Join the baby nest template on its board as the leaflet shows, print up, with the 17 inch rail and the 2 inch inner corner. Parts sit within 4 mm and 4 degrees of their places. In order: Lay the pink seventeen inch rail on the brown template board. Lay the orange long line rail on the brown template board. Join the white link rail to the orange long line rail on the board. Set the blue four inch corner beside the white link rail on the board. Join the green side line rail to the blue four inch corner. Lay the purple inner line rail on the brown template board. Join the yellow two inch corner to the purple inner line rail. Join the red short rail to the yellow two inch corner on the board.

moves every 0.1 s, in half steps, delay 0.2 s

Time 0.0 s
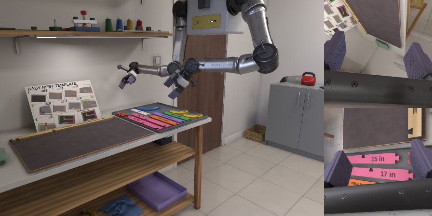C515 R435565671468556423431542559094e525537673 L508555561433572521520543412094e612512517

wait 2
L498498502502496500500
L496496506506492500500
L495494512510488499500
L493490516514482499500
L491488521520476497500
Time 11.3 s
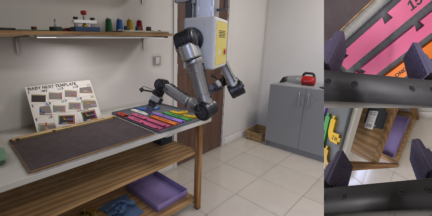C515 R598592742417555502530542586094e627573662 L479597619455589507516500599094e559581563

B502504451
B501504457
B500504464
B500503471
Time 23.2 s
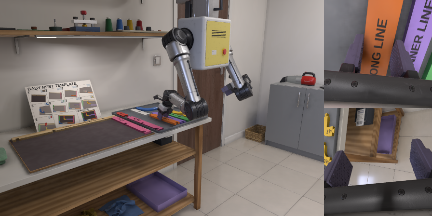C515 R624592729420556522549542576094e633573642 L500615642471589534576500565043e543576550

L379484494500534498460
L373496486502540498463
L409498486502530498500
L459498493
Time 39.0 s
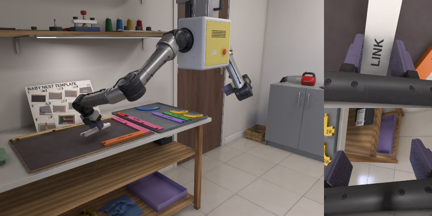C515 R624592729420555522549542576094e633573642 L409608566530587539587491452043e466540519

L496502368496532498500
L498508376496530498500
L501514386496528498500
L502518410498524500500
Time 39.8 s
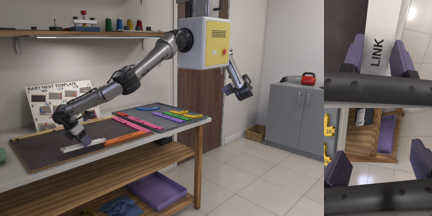C515 R624592729420556522549542576094e633573642 L408611524543587524565488425043e461534519

hold
hold
L498508502
L496514504
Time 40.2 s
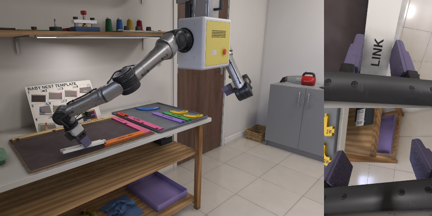C515 R624592729420556522549542576094e633573642 L408611524543587523565488425043e461534519

L496514504
L498510500
L496506502
L494506506
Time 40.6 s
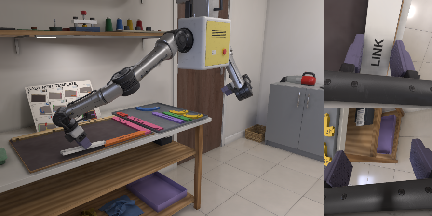C515 R624592729420556522549542576094e633573642 L408614524543587523564488424043e460536521

L497504510
L503504510
L506508504504500504500
L504510500510500507500
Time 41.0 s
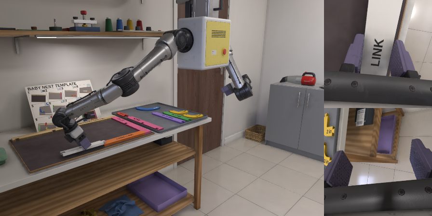C515 R624592729420555522549542576094e633573642 L407615526543587523564488424043e459537523

L502512498512500507500
L502512498512500505500
L502510498510500503500
hold
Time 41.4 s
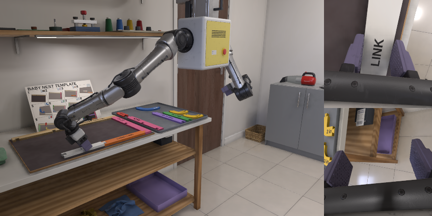C515 R624592729420555522549542576094e633573642 L408617526539587530565497424043e461539522

L504506496
L506504494
hold
L506504496500498500500
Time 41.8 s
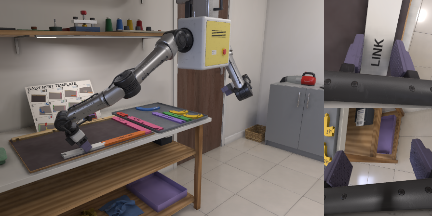C515 R624592729420555522549542576094e633573642 L408617525538587532565500424043e461539522

hold
hold
L504504500500500498511
hold
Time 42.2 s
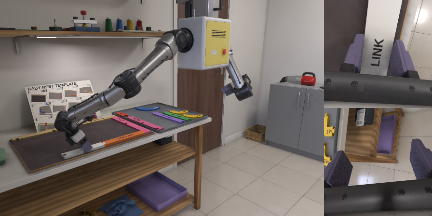C515 R624592729420555522549542576094e633573642 L408617525538587533565500424043e462539522

hold
hold
hold
hold
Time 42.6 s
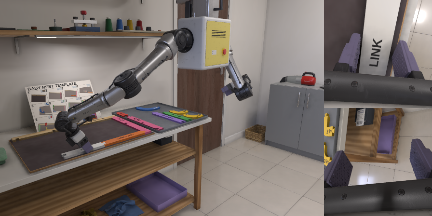C515 R624592729420556522549542576094e633573642 L408617524539586533565499424054e462539522

L500498502
L500482502
L496460506500498500500
L483444523500488500500
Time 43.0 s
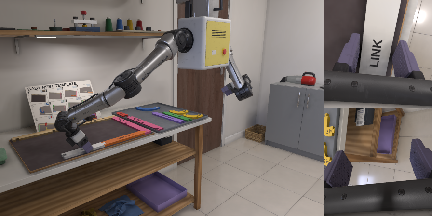C515 R624592729420556522549542576094e633573642 L408617525539586533565499424054e462539522

L471444548500474500500
L459462575500462500500
L454482591500454500500e495506510
L454496597502450502500e495516514
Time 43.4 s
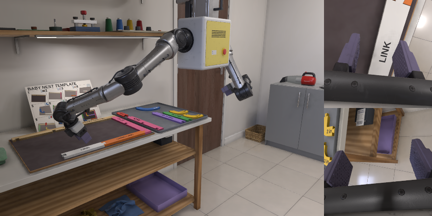C515 R624592729420555522549542576094e633573642 L403606534532587538577499436054e463534517

L456500595500448502500
L462502593500448500500
L464500591500448500500
L470500588500448502500
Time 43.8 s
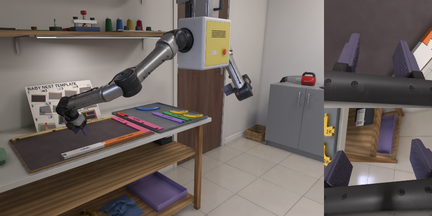C515 R624592729420556522549542576094e633573642 L394605554516587547595499469054e463538520

L476500588500448502500
L481502585500450500500
L485502585502450500500
L489500583502448502500
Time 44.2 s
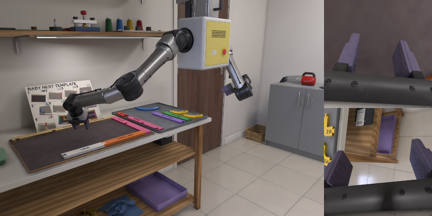C515 R624592729420556522549542576094e633573642 L389605571499587549600500501054e464542522

L495500580500448500500
L499502578498448500500
L503500578500448500500
L509500578500448500500
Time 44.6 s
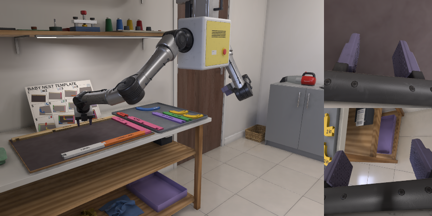C515 R624592729420556522549542576094e633573642 L387605588481587546593500538054e465547526

L515500575500448500500
L519502575500448500500
L525502573500448500500
L529500570500448500500
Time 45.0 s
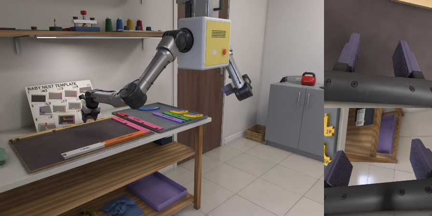C515 R624592729420556522549542576094e633573642 L390606606464587533569500573054e468558537

L535500570500448500500
L538502568500450500500
L544502567500450500500
L550500567500448500500
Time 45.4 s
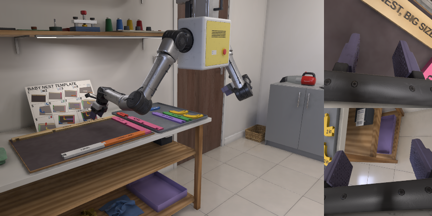C515 R624592729420556522549542576094e633573642 L397606621454587518537500593054e473569552

L554500565500448500500
L558500564500448500500
L564500564498450500500
L570502562498450500500
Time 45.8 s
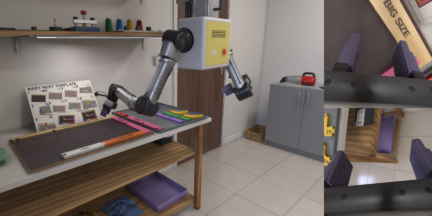C515 R624592729420556522549542576094e633573642 L407606633451587502505500600054e480576566

L574504559500450500500
L576510555500452500500
L573516551500456500500
L561518540500464500500
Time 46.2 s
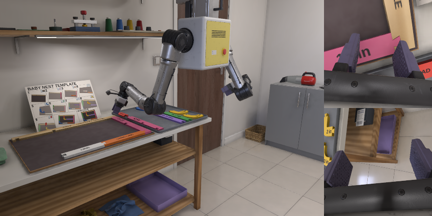C515 R624592729420556522549542576094e633573642 L422606646454587484468500595054e490581586

L546518529500474500500
L525512514
L508504505500496500500
hold
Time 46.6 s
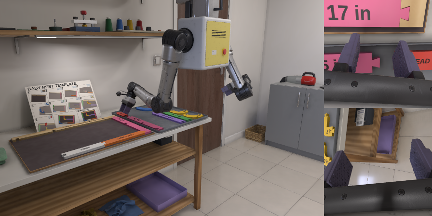C515 R624592729420556522549542576094e633573642 L434610654459587474447500585054e499582599

hold
B500499499
B499491491
B497478477
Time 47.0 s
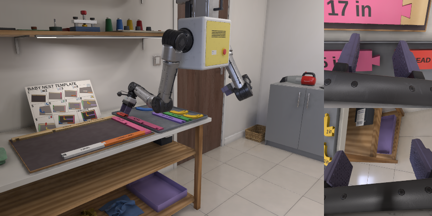C515 R624592729420555522549542576094e634573642 L434610654459587474446500584054e500582600

B495462462
B495450451
B496444444
B498444444
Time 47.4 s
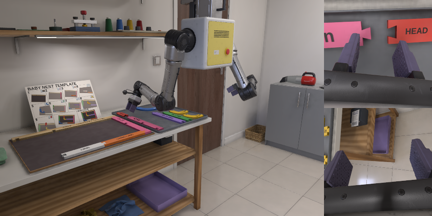C515 R641592730422555528555542572094e641573643 L445610671457587477453500588054e506582609

B501450449
B502460460
B502475475
hold
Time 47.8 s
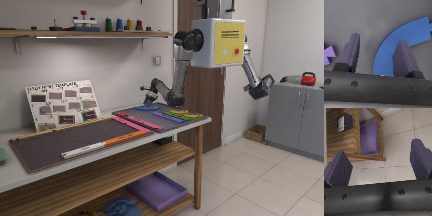C515 R677592734428555541567542562094e664573647 L475610708454587485469500595054e525582639

L490500493
hold
hold
hold
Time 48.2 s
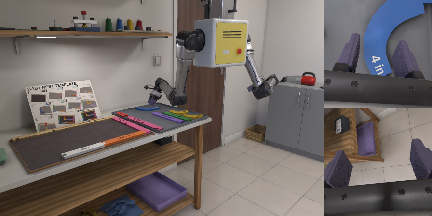C515 R679592734428555542567542561094e666573648 L476610711453587485470500595054e527582642

hold
hold
L492522495
L488542493500502500500
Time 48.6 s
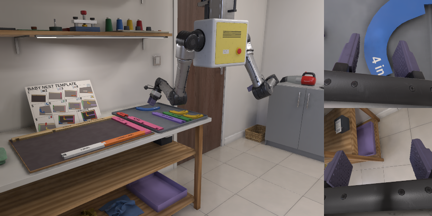C515 R680592734428555542568542561094e666573648 L477610711453587485470500595054e526582642

L490544493
L494532496
L498516500
hold
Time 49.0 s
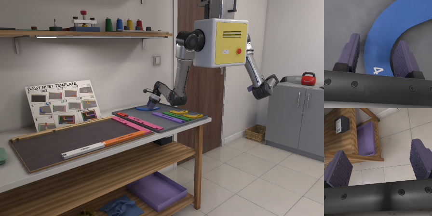C515 R680592734428556542568542561094e666573648 L475618710453587485471500596054e526582640

L500500500
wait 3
L500500500500500500460
L500500500500500500460
L500500500500500500460
hold
L500500500500500500460
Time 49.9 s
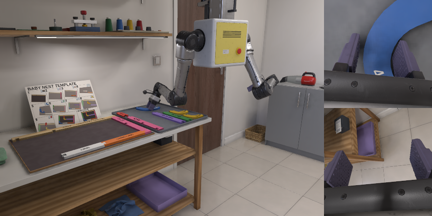C515 R680592734428555542568542561094e666573648 L474619710453587486471500596053e526582640

L500500500500500500490
L500488500500500500490
L500468500500500500490
L491452487
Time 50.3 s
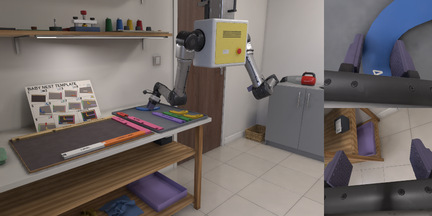C515 R680592734428555542568542561094e666573648 L474619710453587486471500596044e526582640

L475448458500500502500
L457460423e476508437
L445480395500502502500e472508414
L438492384e475504399
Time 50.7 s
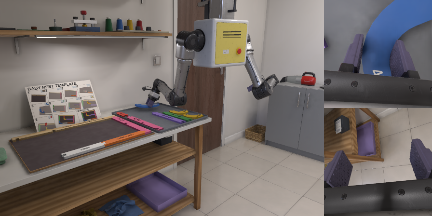C515 R680592734428555542568542561094e666573648 L471609704453587486471499596044e523583634

L438498382500502502500e479500397
L440500382500502504500e481494397
L440500382e485488397
L442498379502502502500e487482399
